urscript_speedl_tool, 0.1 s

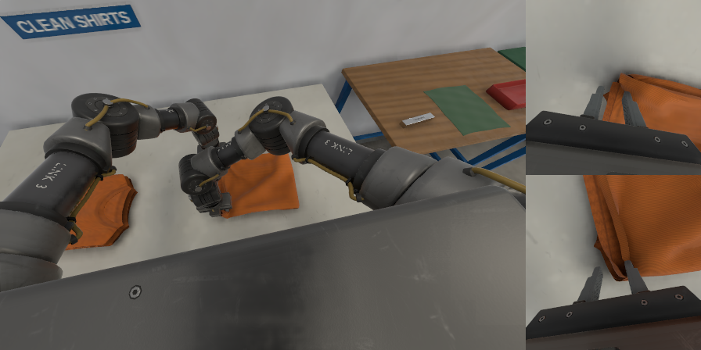R -165 696 219, -1 100 6, 99 0 15, 41. L -197 697 426, 0 100 0, 99 0 14, 33. Base. Head -12 62. Camera 729, 0 88 47, 100 0 0

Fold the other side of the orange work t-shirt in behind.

speedl(in_tool([0.007, 0.022, 0.003, 0.00, 0.00, 0.00]), a=5) # right
rq_move(180) # right
speedl(in_tool([0.000, 0.012, -0.006, 0.00, 0.00, 0.00]), a=5) # left
rq_move(194) # left
set_base([0.000, 0.000, 0.00])
set_head([0.00, 0.00])
